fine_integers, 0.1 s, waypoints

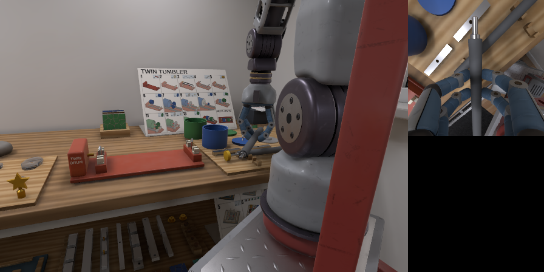R 516 -216 93, -1 -1 -100, -96 -29 1, 14, tips 18 -15 146, 18 15 145, -18 15 146, -18 -15 145. Base. Camera 205 420 290, 60 -75 -28, -78 -63 3
51598,-21600,9340,25162,-18635,-78,1394,1843,-1471,14582,1842,1523,14545,-1842,1501,14576,-1842,-1512,14547,0,0,0

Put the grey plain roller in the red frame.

57333,-14638,10465,29749,-10120,-73,0,1842,65,13929,1842,-653,13542,-1842,-733,13530,-1842,728,13501,-46,-33,9
